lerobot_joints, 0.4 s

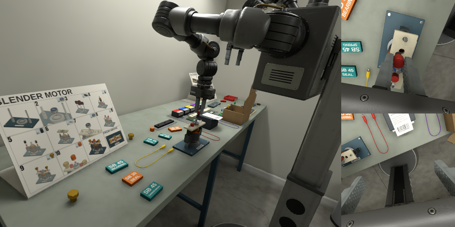R joints 142 12 -118 128 -46 31 -154, 375 -94 416, 0 0 -100, 0 -100 0, 110. L joints 96 18 -116 131 -68 -11 120, 366 149 177, 1 0 -100, -98 -18 -1, 17. Torso joints 900. Base. Camera -152 878 447, 66 -68 -32, -68 -72 11
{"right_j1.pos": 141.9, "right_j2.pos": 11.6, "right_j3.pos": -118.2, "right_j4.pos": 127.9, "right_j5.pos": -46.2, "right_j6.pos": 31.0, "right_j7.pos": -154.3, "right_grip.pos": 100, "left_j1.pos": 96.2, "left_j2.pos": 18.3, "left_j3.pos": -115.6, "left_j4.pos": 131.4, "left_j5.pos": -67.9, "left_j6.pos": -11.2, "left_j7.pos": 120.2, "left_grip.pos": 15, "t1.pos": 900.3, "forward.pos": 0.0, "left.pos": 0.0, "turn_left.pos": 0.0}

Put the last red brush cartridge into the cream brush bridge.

{"right_j1.pos": 141.9, "right_j2.pos": 11.7, "right_j3.pos": -118.1, "right_j4.pos": 128.1, "right_j5.pos": -46.2, "right_j6.pos": 30.8, "right_j7.pos": -154.1, "right_grip.pos": 100, "left_j1.pos": 93.5, "left_j2.pos": 18.0, "left_j3.pos": -117.0, "left_j4.pos": 131.4, "left_j5.pos": -67.7, "left_j6.pos": -14.1, "left_j7.pos": 120.4, "left_grip.pos": 0, "t1.pos": 900.8, "forward.pos": 0.0, "left.pos": 0.0, "turn_left.pos": 0.0}
